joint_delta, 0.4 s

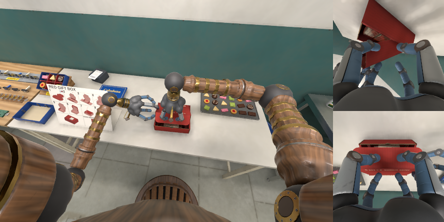R joints 28 73 -93 121 67 -96 49, 535 9 1044, 11 -1 -99, 72 69 8, 70, tips 0 -45 179, 45 0 179, 0 45 179, -45 0 179. L joints 87 28 -91 116 72 -78 -75, 597 143 986, 27 -75 -60, 22 65 -72, 69, tips 0 45 179, 44 -1 179, 0 -44 178, -45 0 179. Torso joints 450. Base. Head 5 55. Camera 109 9 1683, 57 5 -82, 9 -100 0

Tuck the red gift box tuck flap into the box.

R500493429559343504565499t500501500i499500500m500500500r500500500 L452534564479542484514499t500500500i500500500m500500501r500500500 B500500500 E500500
